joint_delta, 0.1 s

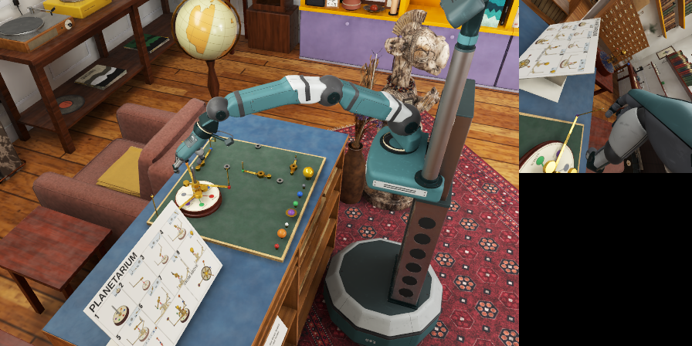R joints -35 53 42 44 -27, 695 446 287, 25 -16 -96, 55 83 0, 43, tips 15 7 121, 15 85 122, 6 43 74. Torso joints 668. Base. Camera 32 1404 1241, 29 -69 -66, -93 -36 -4

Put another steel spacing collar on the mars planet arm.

R539471580476632486t501512486i501490486m500500500 B500500500
